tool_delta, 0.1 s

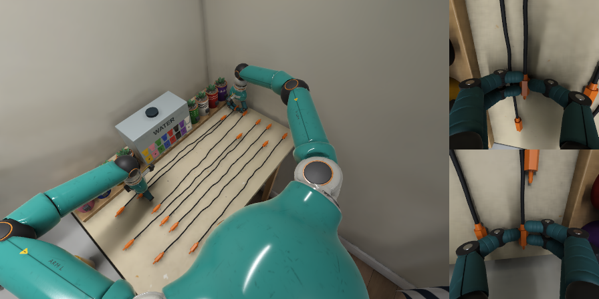R 42 781 835, -12 99 7, -80 -14 58, 6, tips 0 -14 129, 12 8 130, -12 10 131. L -337 782 362, -11 99 9, 77 14 -63, 7, tips 0 14 129, 12 -9 130, -12 -11 130. Base. Camera 786, -1 81 59, 100 2 0

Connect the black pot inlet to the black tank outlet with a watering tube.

R503497481500500500494t500504499i500498499m500496498 L502503482500500500493t500498499i500501499m500503499 B500500500
